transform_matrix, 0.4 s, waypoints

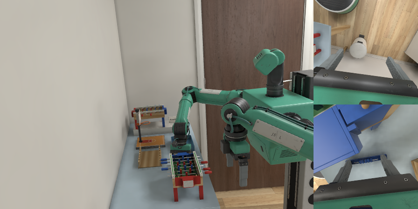R 500 -154 783, 7 20 -98, 95 -31 1, 74. L 395 436 1072, 0 0 -100, 0 100 0, 110. Base. Camera 665 1196 1550, -4 -96 -28, -99 7 -9
right matrix: 0.306 0.949 0.071 0.500 0.929 -0.314 0.196 -0.154 0.209 0.006 -0.978 0.783; gripper: 0.074
left matrix: -1.000 -0.001 -0.003 0.395 -0.001 1.000 -0.001 0.436 0.003 -0.001 -1.000 1.072; gripper: 0.110
base: 0.000 0.000 0.000

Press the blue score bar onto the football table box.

right matrix: 0.306 0.949 0.071 0.501 0.929 -0.314 0.197 -0.154 0.209 0.006 -0.978 0.784; gripper: 0.049
left matrix: -1.000 -0.001 -0.002 0.395 -0.001 1.000 -0.001 0.435 0.002 -0.001 -1.000 1.072
